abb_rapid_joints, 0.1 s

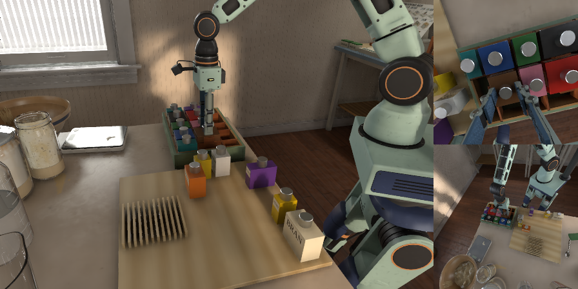R joints 28 34 33 102 -23 51 -14, 521 -21 91, 0 0 -100, 50 -86 0, 41. Torso joints 426. Base. Camera 291 762 480, 21 -85 -49, -97 -25 2
MoveAbsJ [27.9,34.0,33.4,102.3,-23.3,50.6,-14.1], vmax, fine, tool0;
g_MoveTo 41.1;
Set_torso [425.8];
Set_base [0.0,0.0,0.0];

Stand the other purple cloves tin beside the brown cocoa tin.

MoveAbsJ [28.3,33.0,33.9,102.1,-22.6,51.8,-14.7], vmax, fine, tool0;
